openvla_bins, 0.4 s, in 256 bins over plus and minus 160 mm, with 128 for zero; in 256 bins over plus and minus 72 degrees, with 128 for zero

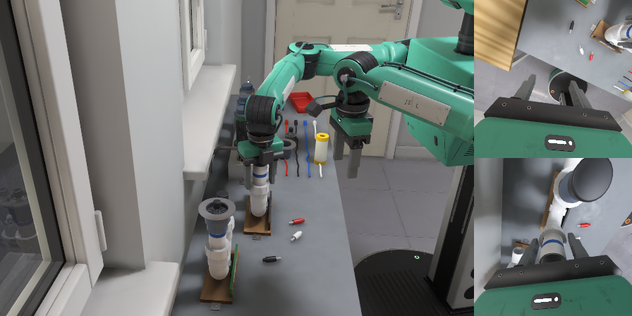R 60 63 1291, -1 87 49, 92 -19 34, 61. L 236 12 1054, 0 88 48, -19 -47 86, 70. Base. Camera 828, 1 -88 -48

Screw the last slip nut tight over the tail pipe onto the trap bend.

128 128 128 128 54 87 142 128 128 128 128 128 128 163 128 128 128
